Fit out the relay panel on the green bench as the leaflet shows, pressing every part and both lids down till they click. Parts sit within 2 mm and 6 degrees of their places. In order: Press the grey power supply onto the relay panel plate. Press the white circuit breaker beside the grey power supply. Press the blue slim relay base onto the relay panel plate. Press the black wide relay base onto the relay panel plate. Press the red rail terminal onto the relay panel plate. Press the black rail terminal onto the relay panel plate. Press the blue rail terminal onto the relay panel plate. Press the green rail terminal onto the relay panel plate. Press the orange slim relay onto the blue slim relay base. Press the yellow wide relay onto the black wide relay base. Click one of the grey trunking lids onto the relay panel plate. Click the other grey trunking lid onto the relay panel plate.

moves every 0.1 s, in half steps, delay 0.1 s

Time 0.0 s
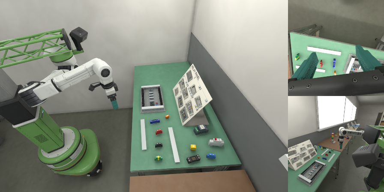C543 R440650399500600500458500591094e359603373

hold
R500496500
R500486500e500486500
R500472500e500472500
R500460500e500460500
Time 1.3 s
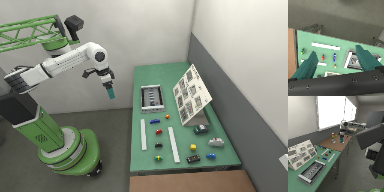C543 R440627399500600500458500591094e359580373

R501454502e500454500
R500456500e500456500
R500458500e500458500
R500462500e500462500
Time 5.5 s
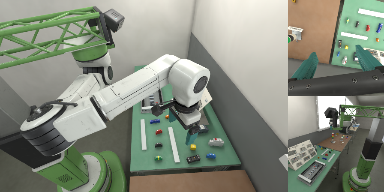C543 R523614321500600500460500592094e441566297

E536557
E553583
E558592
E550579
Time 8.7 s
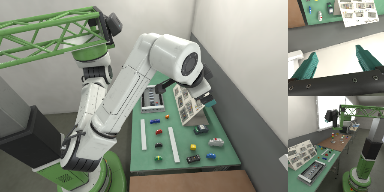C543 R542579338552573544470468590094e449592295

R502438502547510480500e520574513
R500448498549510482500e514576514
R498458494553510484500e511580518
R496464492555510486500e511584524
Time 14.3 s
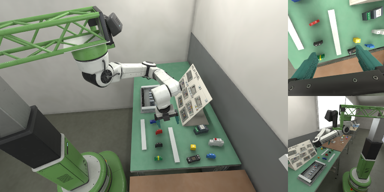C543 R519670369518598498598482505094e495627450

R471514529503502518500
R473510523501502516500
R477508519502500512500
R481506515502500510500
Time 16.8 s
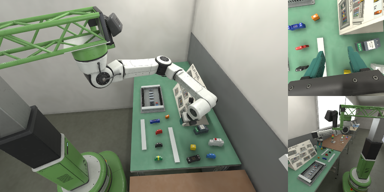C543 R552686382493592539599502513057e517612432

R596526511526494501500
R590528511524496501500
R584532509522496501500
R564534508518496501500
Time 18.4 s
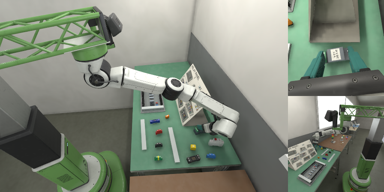C543 R581705386487577562598501520057e526621388

R500518500
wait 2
R500498500500500500460
R500500500500500500460
R500500500500500500460
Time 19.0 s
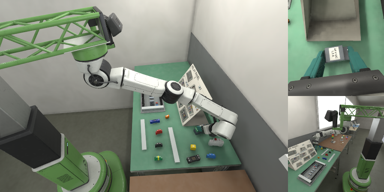C543 R581708386487577562598500520057e525623384

hold
R500498500500500498460
R500498500500500498490
R500498500500500500490
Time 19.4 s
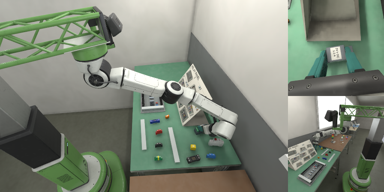C543 R581708386488577562598500520045e525623384

R500500500500500500490
hold
hold
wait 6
R488478498e501496542
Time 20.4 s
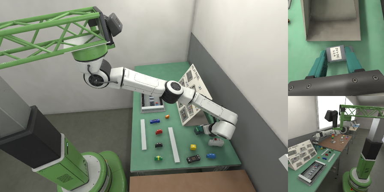C543 R581708386488577562598500520044e525623384

R472458497500502500500e503486576
R450448498e503472592
R428452496500502500500e499470588
R408458495500502502500e489484586
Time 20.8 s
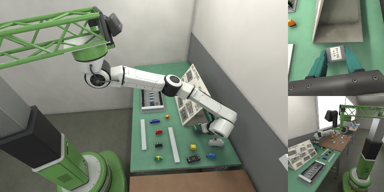C543 R576702385489578562598499518044e525620397

R398462497e481498579
R396468509502502502500
R397474525502504502500
R404480547500504502500
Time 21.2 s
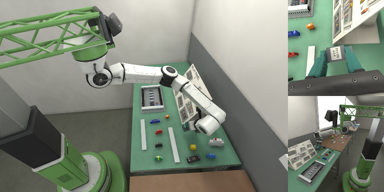C543 R556694385491578562599499516044e522618415

R414486565500504502500
R425490582e455488591
R433494590502502502500e451482588
R441496594502502502500e445480586
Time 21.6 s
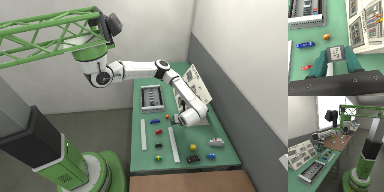C543 R536690400493578562599500512044e511616439

R445500596500504502500e439476584
R451500600
R455500603500502500500
R459502603
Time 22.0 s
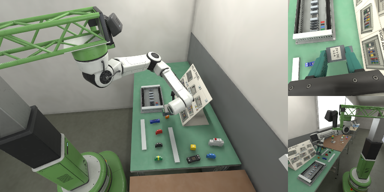C543 R525690421494578562599500510044e497611456

R461502603502502500500
R463502603e428462556
R465504603500502500500e426456552
R465504605500504500500
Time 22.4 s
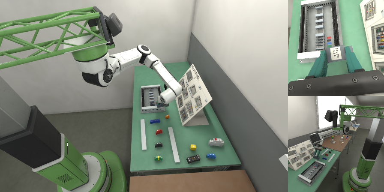C543 R517691443495577563600500509044e481603469

R466504605500504500500e404480545
R465502603e385508540
R465502603500502500500e381514532
R465504603500504500500e387510522
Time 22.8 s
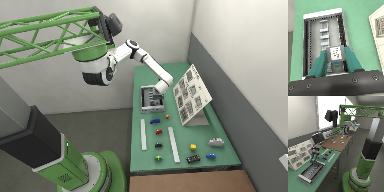C543 R511692462496578563600500507044e465601476

R467506603e390520512
R467508603502502500500e404514507
R465512601502504500500e428496504
R471518585e452490502
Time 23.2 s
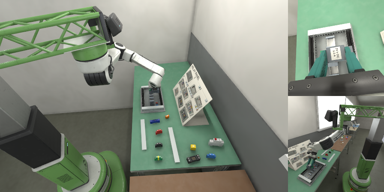C543 R503694484496578563600501505044e442604479

R480524563500502498500e474500499
R489520536
R496508512500502500500
hold
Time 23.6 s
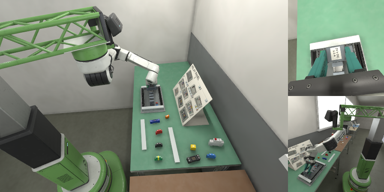C543 R499699499498578563600500503044e435604479

hold
R498498500
R498500500
R496506500
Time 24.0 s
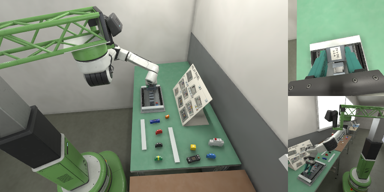C543 R499699499498578563600500502044e435604479

R494512498
R490514496
R490512496
hold
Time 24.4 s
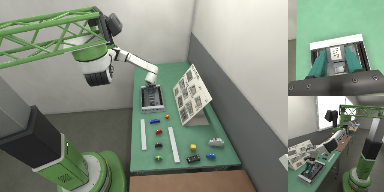C543 R497701498498578563600500502044e434605479

R500504500
R502514500
R500526498
R500530498
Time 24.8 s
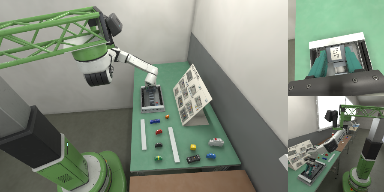C543 R497704498498578563600501502044e434607479

R500530500
R500524500
R498518500
R498502500
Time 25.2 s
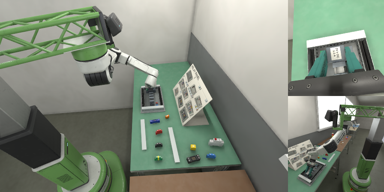C543 R497707498498577564600500503044e435609478

R498492500498500500500
hold
R498490500
hold
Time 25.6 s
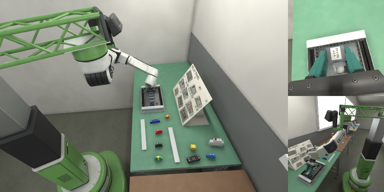C543 R497707498499578563600500502044e435609478

hold
R498492500500500500510
R498492500500500500509
hold
hold
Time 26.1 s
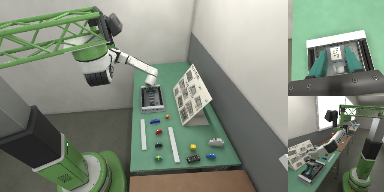C543 R497706498499578563600500503048e434609478

R500498498
hold
R502494496
R507474484
R515458464496500500500
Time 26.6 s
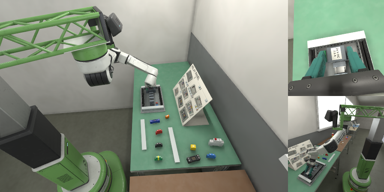C543 R497705498499578563600500502053e434608478

R526458435490502502500
R535468411486504502504
R543478399488504502500
R543486395490502502500
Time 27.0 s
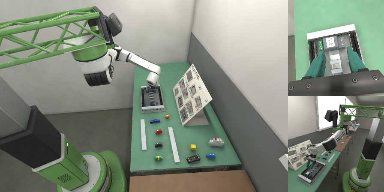C543 R502697486499581558600500501053e438605479

R543492395490502500500
R543496395488502500500
R544496393488502502500
R544496393488502502500
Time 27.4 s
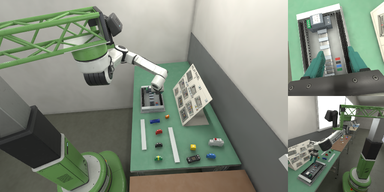C543 R512695461500586550600501499057e453612476

R544498395488502502500
R544498395488504500500
R544496393490504500500
R544496395490502500500e579526461
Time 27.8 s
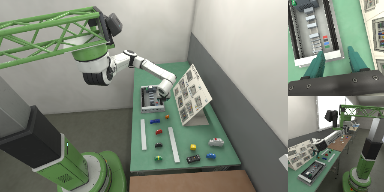C543 R522694438500590543600501497057e469619470

R548498396490502502500
R549498398490502502500
R551496398490502500500
R551496400488502500500
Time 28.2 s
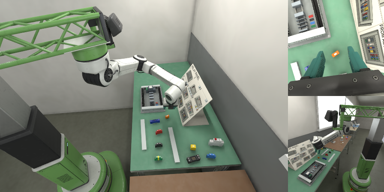C543 R530694419500593537600502495057e482623462

R555498402488504500500
R559498404488504500500
R563498406488502500500
R567500408486502500500
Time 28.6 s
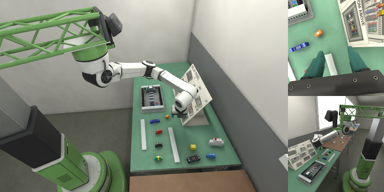C543 R542693398500596529600502493057e496628449

R573500412484504499500e556500432
R579500419484504499500e552494434
R588500427482504499500e548494434
R594504435482504499500e544494431
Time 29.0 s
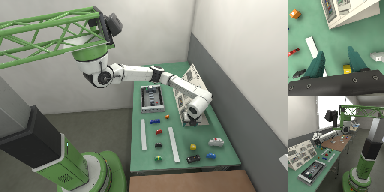C543 R559693377500598518600502491057e511628430

R600504447486504500500
R603506457488504500500
R603510461488502498500
R597514465488502498500
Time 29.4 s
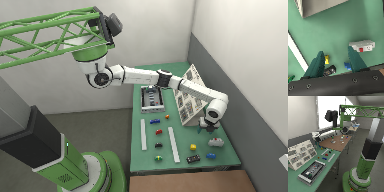C543 R578695367499600509599502488057e518626417

R577520473490504498500
R555522482490502498500
R528516493
R512504500
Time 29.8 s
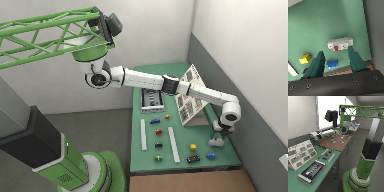C543 R594699360499600501599502487057e524623399

hold
hold
hold
R500500500
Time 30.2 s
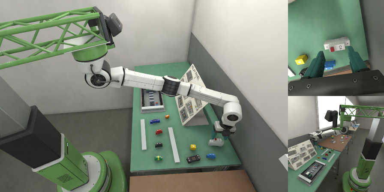C543 R595699360500600500599500487057e524623398

R500504500
R504514502
R506526504
R504534504
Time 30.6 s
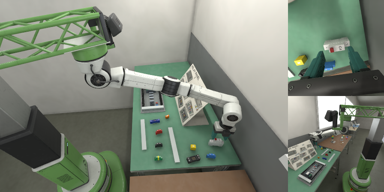C543 R596701360500600500599500487057e524623397

R502536502
R500534500
R500530500
R500518500
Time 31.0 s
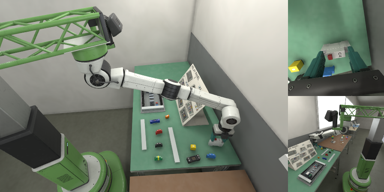C543 R596708361500600500599500487057e524625392

R500506500
hold
R498498500500500500460
R500498500500500500460
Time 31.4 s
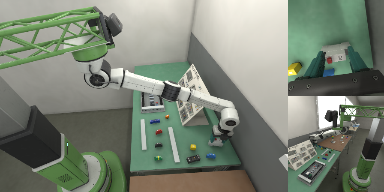C543 R596711361500600500599500487057e524626390

R500500500500500500460
hold
hold
R500498500500500500460
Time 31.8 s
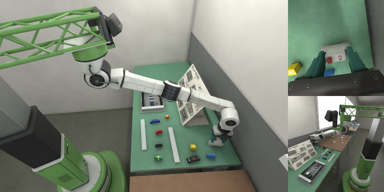C543 R596711361500600500599500487049e524626390

R500498500500500500490
R500498500500500500490
R500498500500500500490
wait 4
R486480502
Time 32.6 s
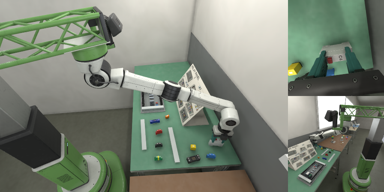C543 R596711361500600500599500487044e524626390

R468462507
R445458514500498500500e477512603
R427464516e469514603
R411468519500498502500e461518601
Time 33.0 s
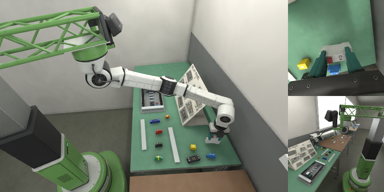C543 R588704362501600500599499488044e521628404

R399474523500498502500e453522596
R393478526500496502500
R393482530
R397486539500496502500
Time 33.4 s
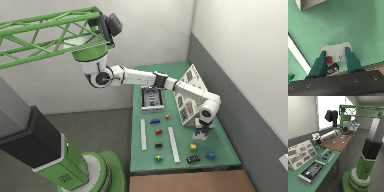C543 R567699367501600500599499490044e511632425

R402488553500496502500
R410490565500496502500
R415492575500496502500e421506577
R423496583e417500575
